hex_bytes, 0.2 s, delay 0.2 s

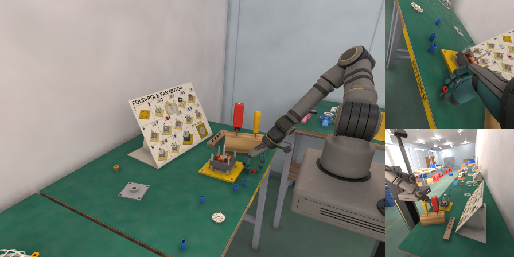R 253 565 887, 0 100 0, -100 0 -3, 23, tips 13 21 104, 20 58 105, 5 57 105. Base. Camera 577, 0 40 92, 100 -1 0

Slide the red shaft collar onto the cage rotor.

800800800800800800E0580181D8018017E18068007D0801800800800
